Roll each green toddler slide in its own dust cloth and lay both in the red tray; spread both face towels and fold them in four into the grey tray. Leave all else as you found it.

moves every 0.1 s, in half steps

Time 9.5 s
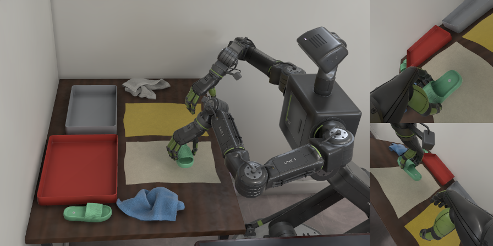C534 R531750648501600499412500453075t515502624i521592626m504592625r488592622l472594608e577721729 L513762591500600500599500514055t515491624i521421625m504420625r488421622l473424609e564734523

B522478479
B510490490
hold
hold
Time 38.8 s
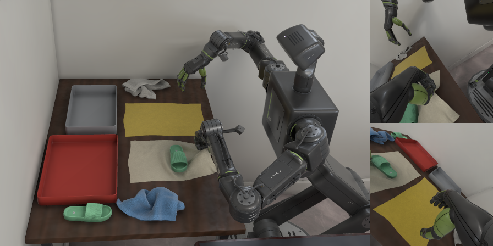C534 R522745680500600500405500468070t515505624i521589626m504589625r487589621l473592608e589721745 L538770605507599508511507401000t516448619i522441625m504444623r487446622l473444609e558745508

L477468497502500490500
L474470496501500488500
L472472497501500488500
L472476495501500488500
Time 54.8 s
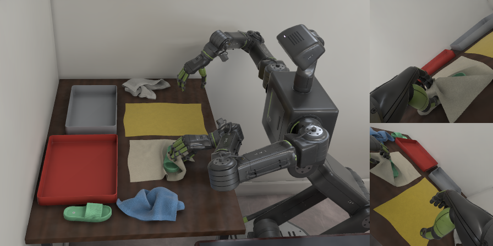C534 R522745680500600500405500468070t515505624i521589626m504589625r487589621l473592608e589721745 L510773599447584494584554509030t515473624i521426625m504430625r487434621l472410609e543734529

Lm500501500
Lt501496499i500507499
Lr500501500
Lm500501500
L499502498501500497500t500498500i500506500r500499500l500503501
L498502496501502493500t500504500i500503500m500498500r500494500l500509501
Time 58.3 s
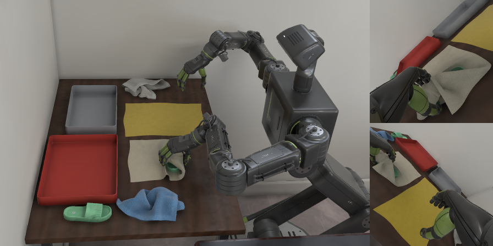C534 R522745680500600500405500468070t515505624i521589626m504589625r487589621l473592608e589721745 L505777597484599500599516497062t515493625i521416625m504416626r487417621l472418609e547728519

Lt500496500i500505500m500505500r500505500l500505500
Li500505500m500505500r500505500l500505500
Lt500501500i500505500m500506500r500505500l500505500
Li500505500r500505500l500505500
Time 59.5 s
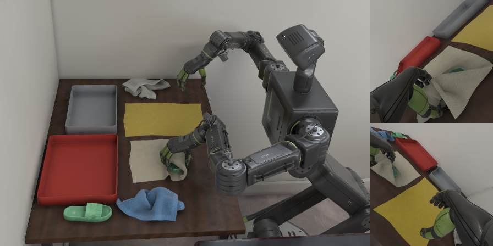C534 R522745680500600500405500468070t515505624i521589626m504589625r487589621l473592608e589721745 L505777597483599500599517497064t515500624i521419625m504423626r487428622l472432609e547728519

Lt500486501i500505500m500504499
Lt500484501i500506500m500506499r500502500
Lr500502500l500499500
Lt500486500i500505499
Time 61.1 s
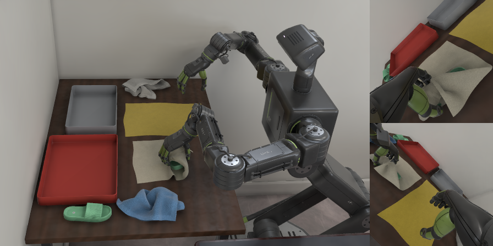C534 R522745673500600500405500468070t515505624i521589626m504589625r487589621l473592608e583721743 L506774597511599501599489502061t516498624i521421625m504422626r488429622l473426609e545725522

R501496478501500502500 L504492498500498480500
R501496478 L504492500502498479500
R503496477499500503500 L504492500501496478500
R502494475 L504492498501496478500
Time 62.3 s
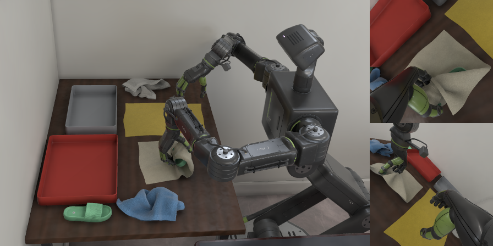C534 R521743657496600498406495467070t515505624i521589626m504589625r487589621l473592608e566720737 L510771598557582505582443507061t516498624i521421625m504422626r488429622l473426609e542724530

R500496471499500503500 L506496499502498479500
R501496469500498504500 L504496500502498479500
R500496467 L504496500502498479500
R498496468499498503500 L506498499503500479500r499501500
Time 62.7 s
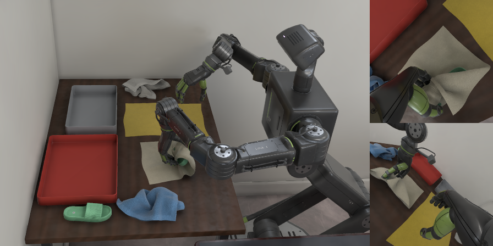C534 R520743651493600498406493466070t515505624i521589626m504589625r487589621l473592608e559720733 L511770598569572507572430507061t516498624i521421625m504422626r488429622l473426609e540725533

R498498468499498503500 L505498497503500479500
R500498467499498503500 L505498497502500479500
R499496465499498503500 L506498499502500479500r500499500e494500520
R500496467499498503500 L506498499503498479500e493488519
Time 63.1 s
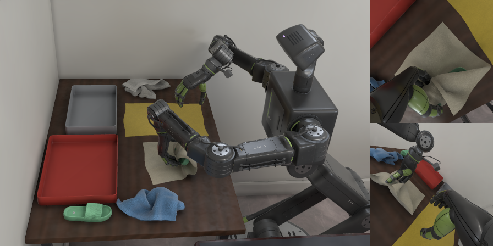C534 R519743644491600497407491465070t515505624i521589626m504589625r487589621l473592608e553720728 L512770598580559508559419506061t516497624i521421625m504422626r487429622l473426609e539727537

R498498468499498503500e477490478 L505498497503498479500
R499498470499498503500e477492478 L505500497502500479500r500501500e493492519
R499496470499500503500 L506500499502500479500
R501498469499500503500 L504498500502500479500e495502527
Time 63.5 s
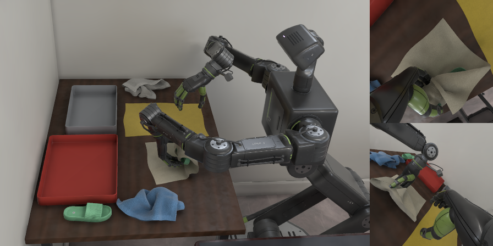C534 R519743637490599496407489464070t515505624i521589626m504589625r487589621l473592608e547718722 L514769598589545509545411505061t516497624i521421625m504422626r487429622l473426609e538725541

R501498469499500503500 L506500499503500479500e493504528
R500498471499500503500 L506500499503500479500r500499500e496500526
R501498473499500503500 L505500497503500479500
R500498476499500503500 L505500497502500481500
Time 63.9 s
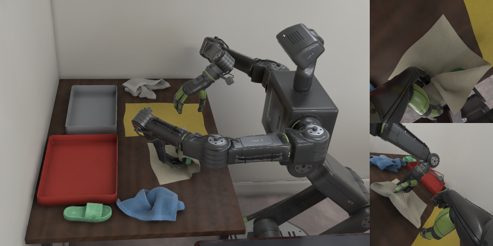C534 R518743631488599496407487464070t515505624i521589626m504589625r487589621l473592608e542718717 L515769598595530510530405503061t516497624i521421625m504422626r487429622l473426609e537726547

R502498479499500503500 L504502500500500487500t500486500
R500496487 L504500500500500491500r500501500
hold
R504498498
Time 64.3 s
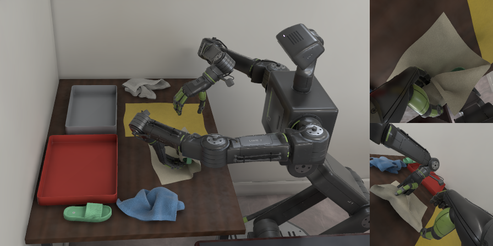C534 R518743629487599495408486464070t515505624i521589626m504589625r487589621l473592608e540717714 L515769598596524510524403503061t516497624i521421625m504422626r487429622l473426609e537728550

hold
Lr500499500
R501498497
R500502487500502500500
R502506475500504500500t500499500i500501500m500501500r500501500
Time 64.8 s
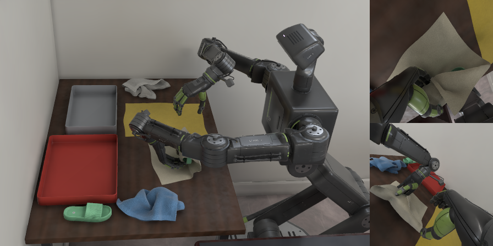C534 R518743629487599495408486465070t515505624i521589626m504589625r487589621l473592608e539717713 L515769598596524510524403503061t516497624i521421625m504422626r487429622l473426609e537728550

R501512464500506500500 Lr500501500
R501516458500508500500
R500520461500510500500
R499524465501510502500
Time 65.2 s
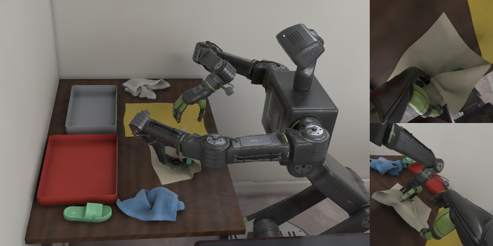C534 R518746621487599496406487469071t515504624i521590626m504590625r487590621l473592608e533718703 L515769598596524510524403503061t516497624i521421625m504422626r487429622l473426609e537728550

R501530473501508502500 Lr500499500
R502534479500508500500i500501500
R501540484500506500500i500500499
R500544487500506500500i500501500r500499500l500499500 Lr500501500
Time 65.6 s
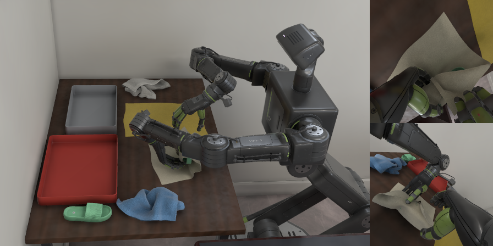C534 R517754616487599497404486476071t515504624i521590626m504590625r487590621l473592608e530722697 L515769598596524510524403503061t516497624i521421625m504422626r487429622l473426609e537728550

R502540490t500505500i500498500m500498500
R502534495498504501500t500504500i500496500m500496500r500496500l500497501
R503528497t500507500i500495500m500498500
R504524498t500503500i500496500m500496500r500495500l500496501 Lr500499500
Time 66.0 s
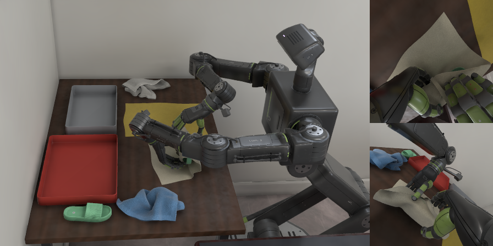C534 R517763614486599497403486479064t515508625i521587625m504587625r487587621l473589609e530726695 L515769598596524510524403503061t516497624i521421625m504422626r487430622l473426609e537728550

R502520499t500505500i500497500m500498500
R500518500t501513499i500493500m500495500r500494500l500494500
R502512499t500503500i500498500m500499500r500495500l500495500
R502504499t500511499i500493500m500495500r500494500l500494500 Lr500501500
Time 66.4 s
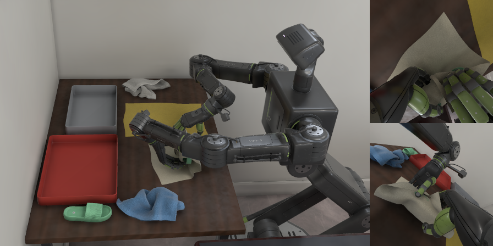C534 R517768614486599497403486479049t516518624i521581625m504583625r488581621l473582609e530729695 L515769598596524510524403503061t516497624i521421625m504422626r487429622l473426609e537728550

R502500499t499494500i500501500m500499500r500502500l500502500
Rr500503500
hold
Lr500499500
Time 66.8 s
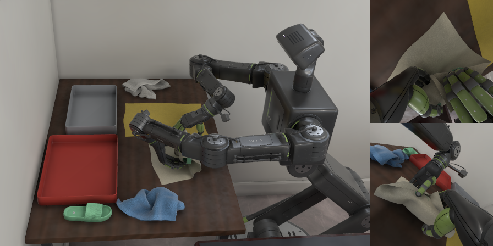C534 R517768614486599497403486479054t515513624i521581625m504582625r487582621l473584610e530729695 L515769598596524510524403503061t516497624i521421625m504422626r487429622l473426609e537728550

hold
hold
Rt500506500i500495500m500495500r500495500l500496500 Lm500508499r500501500l500501500
hold
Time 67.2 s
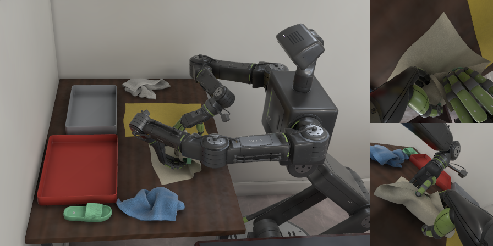C534 R517768614486599497403486479053t515513624i521581625m504581625r488581621l473583610e530729695 L515769598596524510524403503061t516497624i521421625m504422626r487429622l473426609e537728550

Ri500495500m500495500r500495500
Rt500504500i500495500m500495500r500495500l500497500
Rt500503500i500495500m500495500r500495500l500497500 Li500506499
Rt500503500i500495500m500495500r500495500l500497500
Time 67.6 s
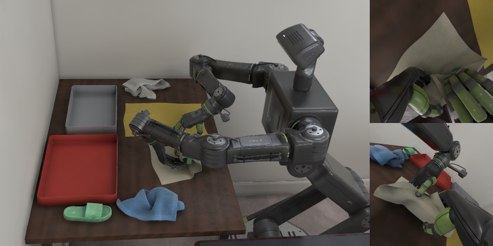C534 R517768614486599497403486479040t515519624i521574625m504574625r488574621l473578610e530729696 L515769598596524510524403503061t516497624i520421625m504422626r487430622l473427609e537728550

Rt500504500i500495500m500495500r500495500l500497500
Ri500495500m500495500r500495500l500496500
Rt500504500i500494500m500495500r500495500
Rt500504500i500494500m500495500r500495500l500496500
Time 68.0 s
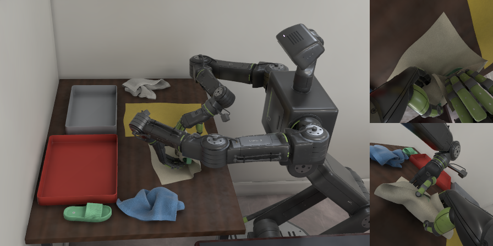C534 R517768614486599497403486479030t515523624i521568626m504568625r488568621l472574610e530729696 L515769598596524510524403503061t516497624i521421625m504422626r487430622l473427609e537728550

Rt500504500i500494500m500495500r500495500l500496500
Rt500504500i500494500m500495500r500495500l500496500
Rt500504500i500493500m500495500r500495500l500495500 Lt500485500m500508498
Rt500505500i500492499m500495500r500495500l500495500
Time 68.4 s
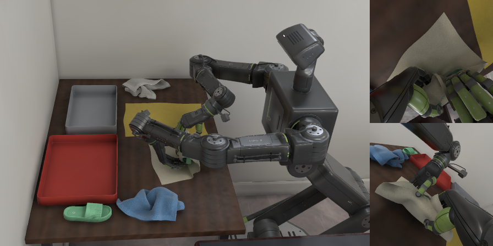C534 R517768614486599497403486479022t515526625i521564627m504561625r488561622l472569610e530729695 L515769598596524510524403503060t516497624i521421625m504422626r487430622l473427609e537728550

Rt500506500m500495500r500495500l500494500
Rt500503500i500496499m500494500r500495500l500494500
Rt500503499m500494499r500495500l500494500
Rm500493499r500495500l500494500 Lt499486500
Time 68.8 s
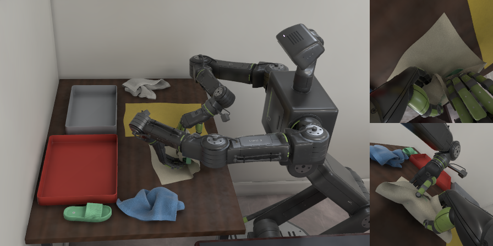C534 R517768614486599497403486479021t515524626i522562627m504558627r487556622l472562610e530729695 L515769598596525510524403503060t517497624i520421625m504422626r487430622l473427609e537728550

Rm500492499r500494500l500494500
Rt499507499i499496499m500497499r500496500l500493500
Rt500515497i499493498m501496497
Rt500522495i499490497m501495497
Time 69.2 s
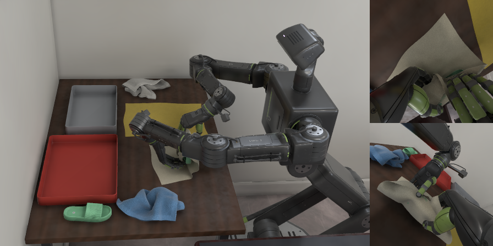C534 R517768614486599497403486479021t516522625i521560626m504556627r487553623l472553610e530729695 L515769598596525510524403503060t517497624i521422625m504422626r487430622l473427609e537728550

Rt501526493i499487496m501493496
hold
Rt500520495i500490497m500494497r501497499l501499500
Rt500516497i500492498m500495498
hold
Rr500496498
Rl500499500
Ri500491497 Li500504500m500507499r500499500l500499500
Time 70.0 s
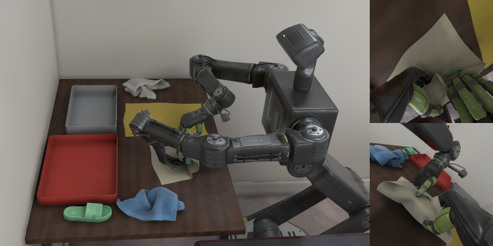C534 R517768614486599497403486479020t516523626i521560627m504556627r487553623l473551610e530729696 L515769598596525510524403503060t517497624i521422625m504422626r487430622l473427609e537728550

L502496499t499489500i500501500m500501499r500493500l500494500
Rr501496499 L502494499t499495500i500494500m500493499r500487500l500486500
L502492499t499497500i500492500m500491499r500487500l500486500
L504490498t499501500i500490500m500490499r500487500e498490501
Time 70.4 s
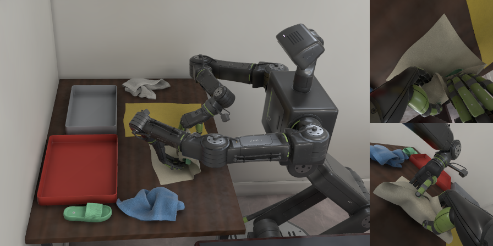C534 R517768614486599497403486479020t517522626i521559626m504555626r487552623l473551610e530729696 L515768598596524510524403503064t516493624i521414625m504414625r487416622l472412609e537727550

Rt499518496m500495498 L504490498t499503500i500494500e498486501
L502492499501500502500t500505500i500495500m500495500r500493500l500495498e498488501
L500490500501500506500t500504500
L497492497499500512500t500505500i500496500m500496500r500495500l500494498
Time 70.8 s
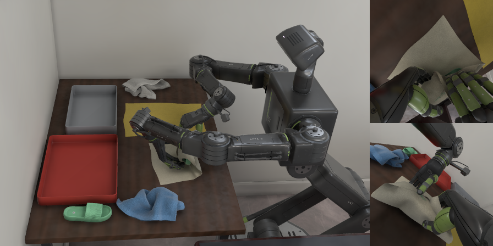C534 R517768614486599497403486479020t517522626i521559626m503555626r487552623l473551610e530729695 L515767598596527510527404503075t515498624i521408625m504408625r487408622l473409608e537724549

L489490496497500517500
L484490494497500521500t500505500i500495500m500495500r500495500l500494497
L481488493499500522500l500496498
L481486491498500525500t500503500i500497500m501497500r500497500l500496498
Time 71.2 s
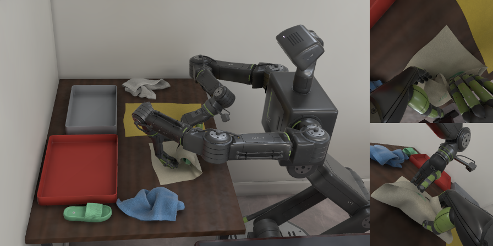C534 R517768614486599497403486479020t517522626i521559626m503555626r487552623l473551610e530729695 L510765597590542510542409504086t515504624i521402625m504403625r487402622l473405607e537720546

L483484488496500526500
L488480483496500526500t500501500i500499500m500498500r500498500l499496498
L488474479497500528500t500501500
L491472476498500529500t500501500i500499500
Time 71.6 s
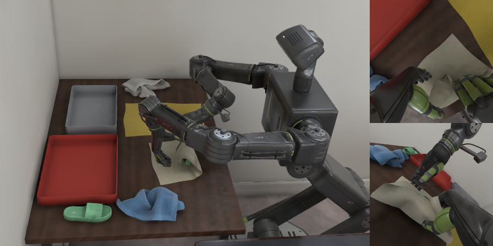C534 R517768614486599497403486479020t517522626i521559626m503555626r487552623l473551610e530729695 L506762593579560508560420506089t515505624i521401625m504401625r487400622l473403606e539715539

L496472473498500529500
L501472473497500528500t500501500i500499500m500499500r500499499l499496498e520466453
L506474475497500528500
L509476476497498528500t500501500i500499500m500498500r500498500
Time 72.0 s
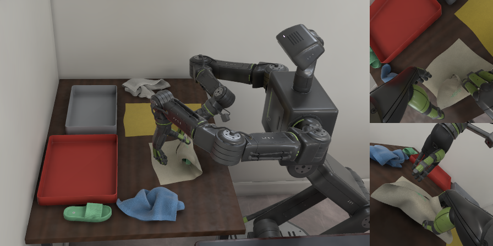C534 R517768614486599497403486479020t517522626i521559626m503555626r487552623l473551610e530729695 L506757588564576507576435508092t515507624i521400625m504400625r487399621l472402606e543708529

L509478476497498528500
L511476475495500528500t500501500i500499500m500498500l500496498
L512476474495500528500i500499500
L512476474497500528500t500501500i500499500r500499500
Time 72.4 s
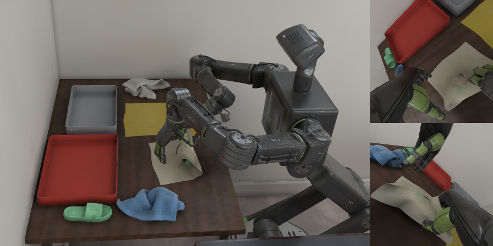C534 R517768614486599497403486479020t517522626i521559626m503555626r487552623l473551610e530729696 L507753582546589505588454510095t515508624i521398625m504398625r487398622l472399604e549703519

L514478474497500528500i500499500m500499500
L516478473497500528500t500502500i500499500r500498500
L519478474497500528500m500499500
L521478473497500528500i500499500m500498500l500499499
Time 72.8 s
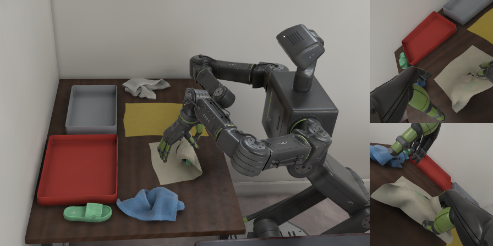C534 R517768614486599497403486479020t517522626i521559626m503555626r487552623l473551610e530729696 L510749576526596503596474510096t515509624i521397625m504397625r487396622l472398604e557701510

L524480471495500528500e540486462
L524482476496500524500t500501500r501499500
L520486482498500519500
L513490490499500512500
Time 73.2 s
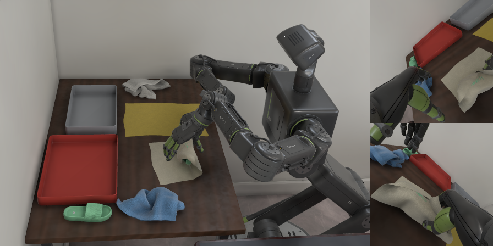C534 R517768614486599497403486479020t517522626i521559626m503555626r487552623l473551610e530729696 L513745571509600501599491511096t515511623i521396625m504396625r488395622l473400605e564699502

L506494495
hold
hold
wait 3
L502498504
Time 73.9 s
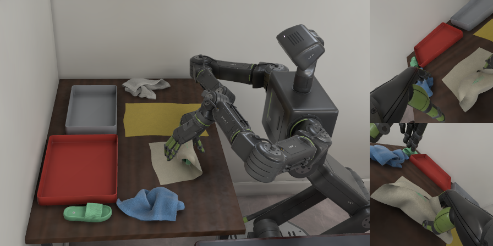C534 R517768614486599497403486479020t517522626i521559626m503555626r487552623l473551610e530729695 L514745570509600501599491511096t515510624i521396625m504396625r488395622l473401605e565699502

hold
hold
hold
R501498502500500496500
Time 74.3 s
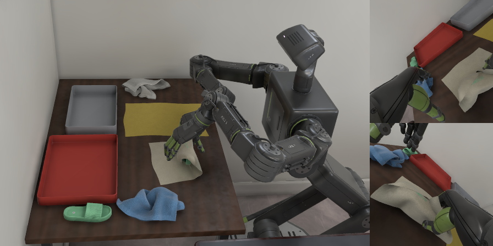C534 R517768614486599497403486479020t517522626i521559626m503555626r487552623l473551610e530729695 L514745571509600501599491511096t515510624i521396625m504396625r488395622l473401605e565699502

R500498500501500488500
R498498501501500484500
R497498499502500481500
R496500502503500479500
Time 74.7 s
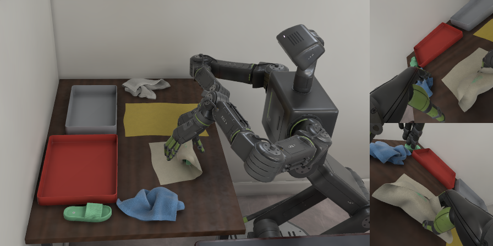C534 R517768614499600499402499479020t517522626i521559626m503555626r487552623l473551610e530729696 L514745571509600501599491511096t515510624i521396625m504396625r488395622l473401605e565699502

R498500501503500477500
R497500499503500477500
R496500500501500478500
R496500502501500478500
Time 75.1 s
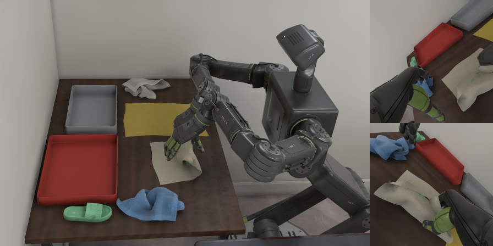C534 R516768614517599500404517479020t517522626i521559626m503555626r487552623l473551610e530728695 L514745571509600501599491511096t515510624i521396625m504396625r488395622l473401605e565699502

R498502501503500479500
R497502499503500479500
R496502500503500479500
R496502502503500477500
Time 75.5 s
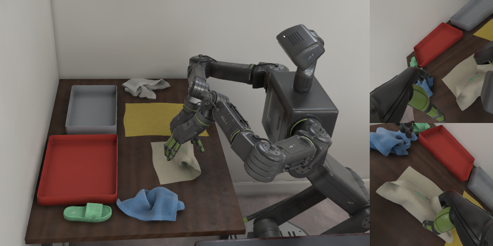C534 R516769614534594503408533480020t517522626i521559626m503555626r487552623l473551610e529728694 L514745571509600501599491511096t515510624i521396625m504396625r488395622l473401605e565699502

R498502501501500478500
R498502501502500479500
R496502500503500479500
R496502500503500479500
